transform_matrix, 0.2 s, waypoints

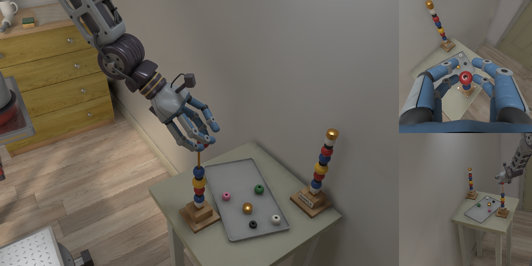R 616 -483 297, 48 -54 -69, -75 -66 -1, 23, tips 18 -20 146, 18 20 147, -18 21 147, -18 -20 147. Camera 297 -957 761, 42 66 -62, 84 -54 0
matrix: 0.455 -0.748 0.483 0.616 -0.519 -0.663 -0.539 -0.483 0.723 -0.006 -0.690 0.297; gripper: 0.023; thumb: 0.018 -0.020 0.146; index: 0.018 0.020 0.147; middle: -0.018 0.021 0.147; ring: -0.018 -0.020 0.147

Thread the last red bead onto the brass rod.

matrix: 0.455 -0.748 0.483 0.609 -0.520 -0.663 -0.538 -0.477 0.723 -0.006 -0.691 0.293; gripper: 0.024; thumb: 0.018 -0.019 0.147; middle: -0.018 0.013 0.145; ring: -0.018 -0.011 0.144
